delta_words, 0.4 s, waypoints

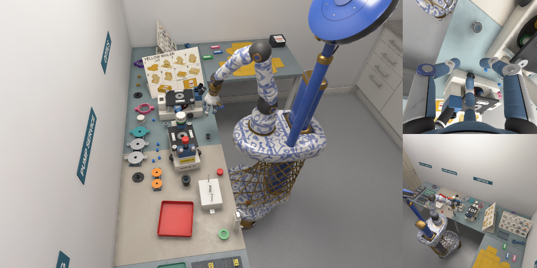R 47 1108 1163, -15 99 0, -98 -15 -13, 42, tips 0 -29 147, 25 15 146, -26 15 147. Base. Camera 2093, 0 75 66, 100 0 0

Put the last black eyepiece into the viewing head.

R left 2 down 89 near 62 tipaway 1 ccw 13 tipright 9 open 1t500500500i500500500m500500500 B500500500
